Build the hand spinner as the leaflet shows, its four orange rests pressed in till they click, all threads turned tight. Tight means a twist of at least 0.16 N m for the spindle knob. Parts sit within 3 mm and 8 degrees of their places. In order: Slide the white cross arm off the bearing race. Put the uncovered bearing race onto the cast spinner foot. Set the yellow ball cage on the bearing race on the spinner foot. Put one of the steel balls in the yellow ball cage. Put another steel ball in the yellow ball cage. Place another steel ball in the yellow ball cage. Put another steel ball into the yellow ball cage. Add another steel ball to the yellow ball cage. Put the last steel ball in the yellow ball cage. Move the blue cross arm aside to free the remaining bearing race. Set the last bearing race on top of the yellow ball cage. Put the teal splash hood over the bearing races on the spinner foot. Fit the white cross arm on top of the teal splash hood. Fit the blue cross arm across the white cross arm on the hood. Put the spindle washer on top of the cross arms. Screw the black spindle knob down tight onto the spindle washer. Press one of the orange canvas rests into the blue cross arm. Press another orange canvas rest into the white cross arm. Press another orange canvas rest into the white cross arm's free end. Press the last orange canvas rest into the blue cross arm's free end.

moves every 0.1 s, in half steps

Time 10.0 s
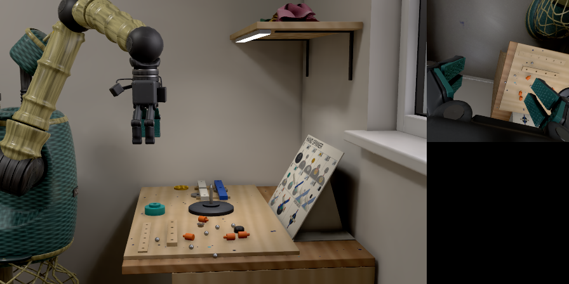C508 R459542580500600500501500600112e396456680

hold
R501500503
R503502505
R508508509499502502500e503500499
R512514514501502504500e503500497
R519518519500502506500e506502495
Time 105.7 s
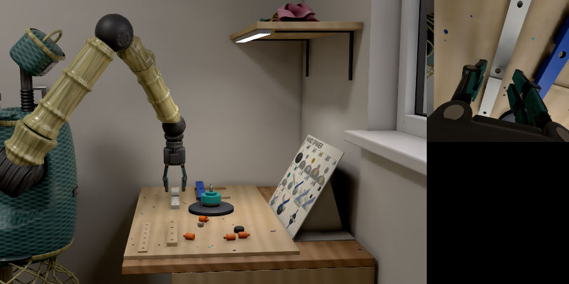C508 R463610755500600500600500506050e424472675

R499524502
R499534502
R501534503
R499526502e511512512
R499516502e509508505
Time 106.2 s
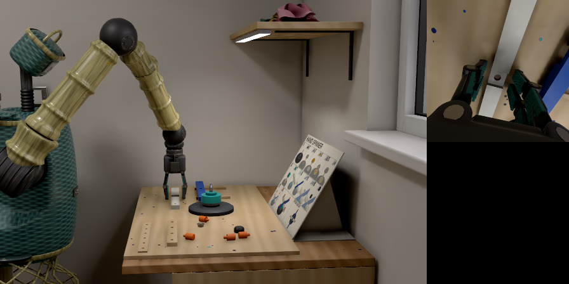C508 R463618756500600500600500506050e427474679

R500508500
hold
hold
R500498500500500500473
hold
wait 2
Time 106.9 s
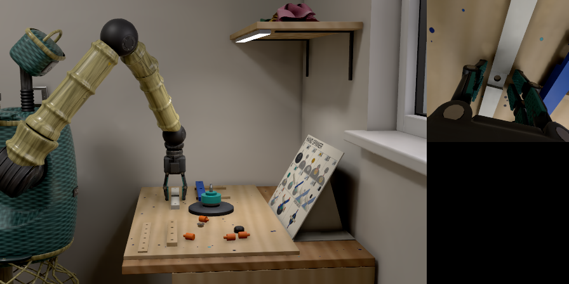C508 R463618756500600500600500506050e427475679

hold
hold
hold
hold
hold
hold
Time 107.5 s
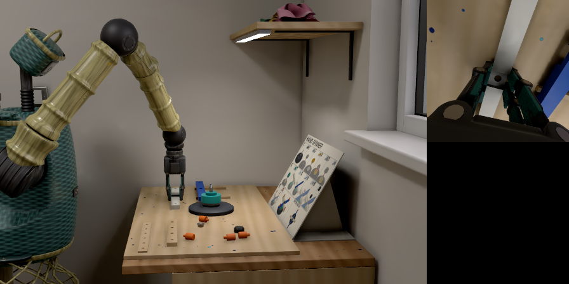C508 R463618756500600500600500506030e427475679

R500480500500500500504
R500456500
R498426499500498500500e476474463
R501408498500494500500e474472450
R509400490500484500500e482478436
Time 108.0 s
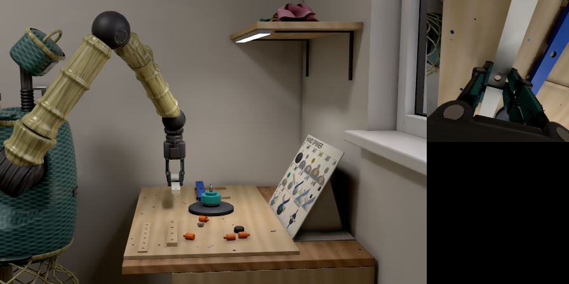C508 R464601755500600500600500510030e423470672

R516404482500468500500e496490425
R527430469499448502500e520510416
R536458459497430501500e542530413
R541482456498422499500e552542416
R541494456500422500500e552546422
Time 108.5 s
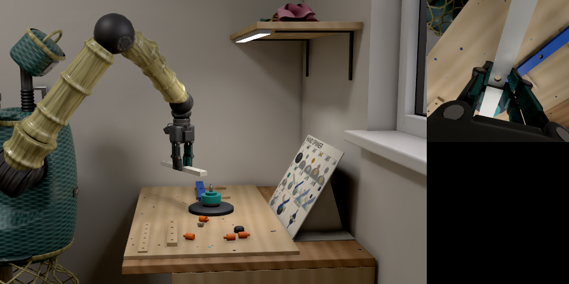C508 R472588746500600500578500563030e429474650

R539500458500422500500e548550427
R539500458500422500500e545552430
R539500456498422499500e540552433
R539498456498422499500e537552436
R539498456500420500500e532552439
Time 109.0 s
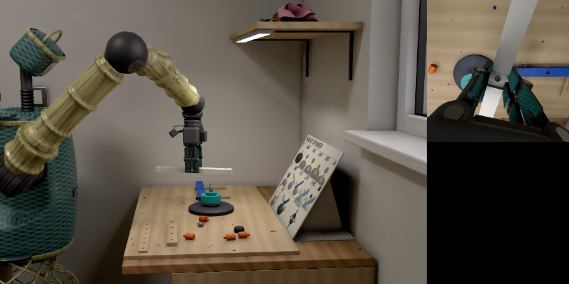C508 R482588735500600500523500597030e440488630

R539498458500420500500e529552442
R539498456498422499500e526552445
R539498456498422499500e522550450
R539500458500424500500e519548454
R535502461500428500500e515546459
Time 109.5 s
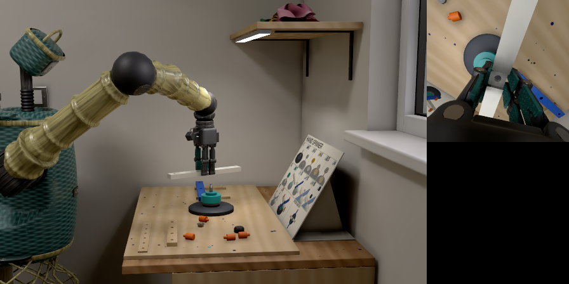C508 R492587723500600500452500588030e447501615

R529506467500440500500e512538468
R520514475498456499500e511530478
R510520488498476499500e510522488
R503522497500490500500
R500514500
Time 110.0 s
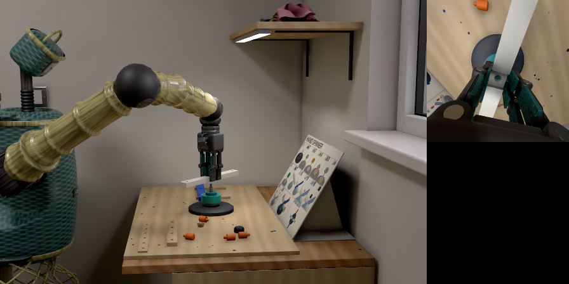C508 R497592717500600500424500566030e450509610

hold
R499500502
hold
hold
hold
R500512500
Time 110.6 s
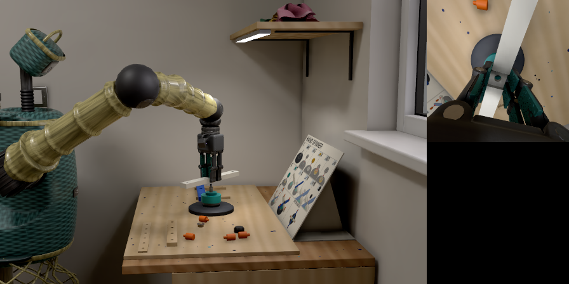C508 R497592717500600500425500566030e450510610

R501524498
R501532498
R500532500
R500528500
R499522502e508512500
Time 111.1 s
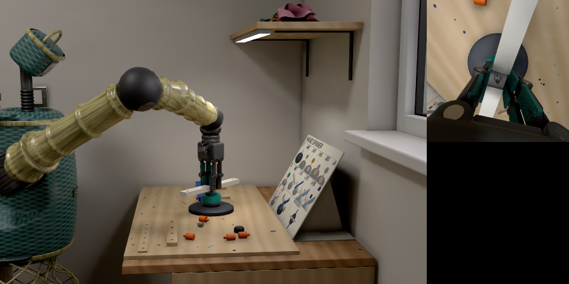C508 R497599717499600500425499566030e452512610

R499512502e507510498
R500504500500500500513
hold
hold
R500500500
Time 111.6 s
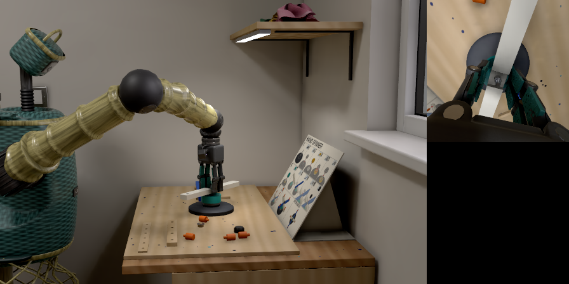C508 R497602717500600500425500566043e452513610

hold
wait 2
R500482500
R499462502
R498440506e485478500
R496436513500496500500e487478507
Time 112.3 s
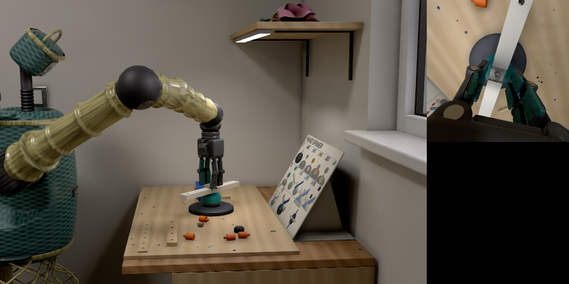C508 R497595718500600500425499566043e451510610

R494458532498488499500e501486523
R490488558498482499503e517498545
R487514580500474500503e530508564
R485526594500470500500e534514573
R484528598500468500500e536518580
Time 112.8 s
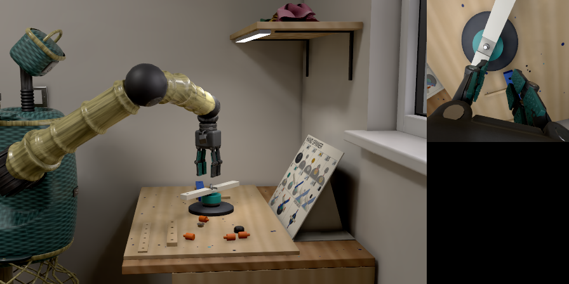C508 R495591731500600500415500553046e455510623

R484530598500468500500e533520582
R484528598500468500500e529520582
R482528597502470501503e526524584
R484528598503470499500e524526583
R485528596501468498500e522528584
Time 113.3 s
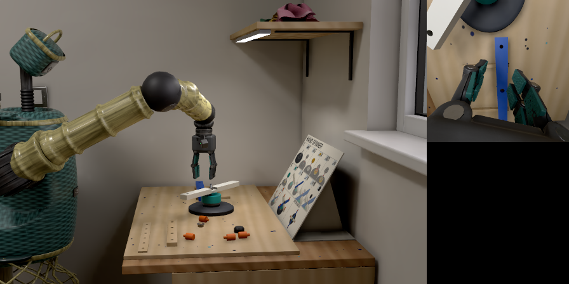C508 R491599760500600500403500523049e463516646

R483528595500468500500e517530585
R483528593502470501500e514530582
R487524580503474499500e509526572
R490518564501480498500e505522558
R493512542501486498500
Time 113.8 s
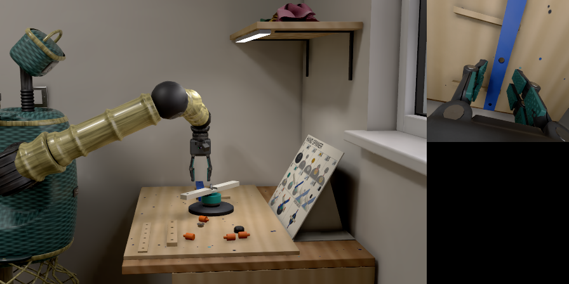C508 R487606783500600499400500498049e466523668

R496506526502492501500
R496502511502496501500
hold
hold
hold
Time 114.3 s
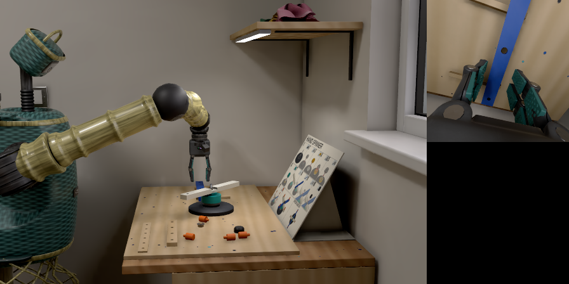C508 R486607786500600500400500493049e466524671

R501510498
R501524496
R501534496
R503534497e508518500
R501526498e506514500
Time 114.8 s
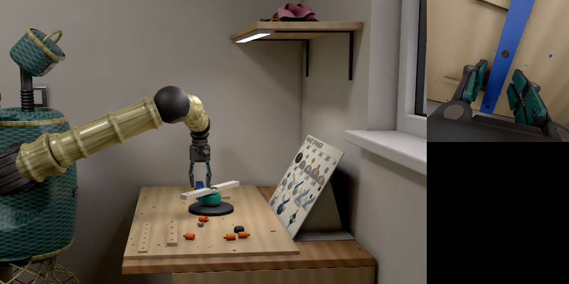C508 R487613785500600500400500493049e468527671

R500518500e504510501
Re502506501
hold
hold
R500500500500500500472
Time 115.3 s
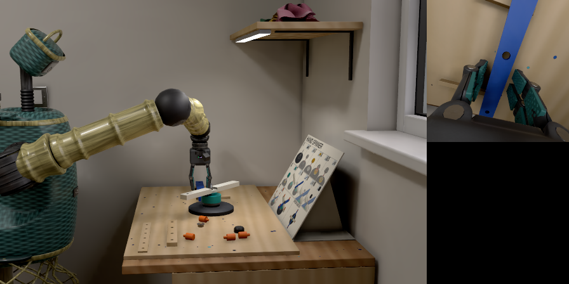C508 R487616785500600500400500494049e468528671

hold
hold
hold
hold
hold
R500480500
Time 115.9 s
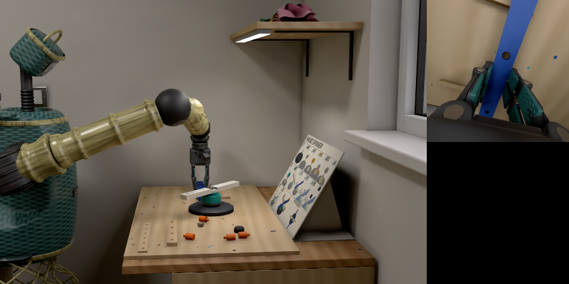C508 R487615785500600500400500493029e468528671

R500456500
R500428494500498500500e489468488
R499410483498494499500e487464475
R502412461500486500500e487462456
R500422439500478500500e489468436
